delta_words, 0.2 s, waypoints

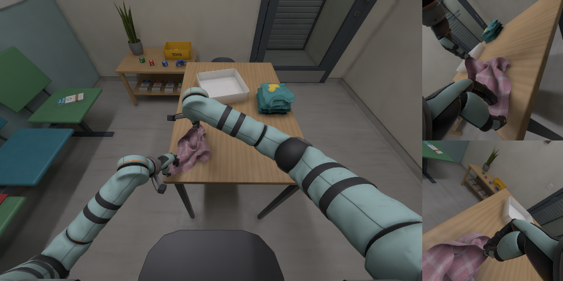R -63 472 429, -4 100 -7, -2 7 100, 0, tips 12 33 105, 18 38 104, 3 39 105. L -149 556 280, 3 100 6, -43 7 -90, 32, tips 12 -17 104, 17 -61 105, 3 -62 106. Base. Head 0 48. Camera 1399, 0 80 60, 100 0 0

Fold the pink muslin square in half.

Rt506537479i497479487m502488492 L down 7 close 1t500500500i500500500m500500500
